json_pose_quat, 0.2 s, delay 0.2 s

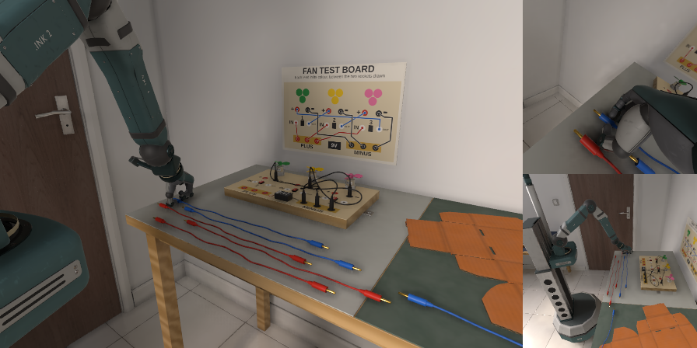R 628 101 -5, 6 25 -97, 98 -20 0, 6, tips 18 32 106, 18 63 107, 6 43 74. Base. Camera -124 -415 364, 90 30 -31, 31 -95 -3
{"arm": {"position": [0.628, 0.101, -0.005], "rotation": [0.082, -0.769, -0.626, -0.103], "gripper": 0.006, "thumb": [0.018, 0.032, 0.106], "index": [0.018, 0.063, 0.107], "middle": [0.006, 0.043, 0.074]}, "base": [0.000, 0.000, 0.000]}

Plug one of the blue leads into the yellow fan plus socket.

{"arm": {"position": [0.628, 0.100, -0.005], "gripper": 0.000, "thumb": [0.018, 0.036, 0.106], "index": [0.019, 0.058, 0.108]}}
